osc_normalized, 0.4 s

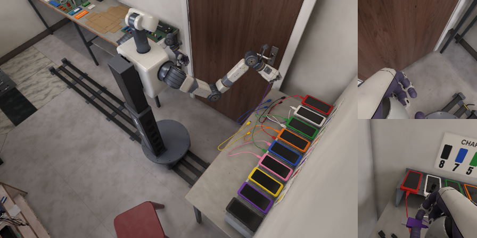R 561 -556 1030, 45 -12 -89, -1 -99 13, 5, tips 19 33 106, 19 59 108, 6 45 62, -10 42 56, -22 42 51. L 365 64 873, -51 -44 -74, -86 21 47, 14, tips 17 -26 106, 17 -67 108, 7 -43 74, -10 -40 66, -21 -39 60. Base. Camera -436 -925 2104, 31 45 -84, 72 -68 -10

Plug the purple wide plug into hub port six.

[-0.163, 0.025, 0.263, -0.078, -0.011, -0.080, 0.99, 0.000, 0.000, 0.000, 0.000, 0.000, 0.000, 0.000, 0.000, 0.000, 0.000, 0.000, 0.000, 0.000, 0.000, 0.000, 0.000, 0.000, 0.000, 0.000, 0.000, 0.000, 0.70, 0.000, 0.000, 0.000, 0.000, 0.000, 0.000, 0.000, 0.000, 0.000, 0.000, 0.000, 0.000, 0.000, 0.000, 0.000, 0.000, 0.000, 0.000]
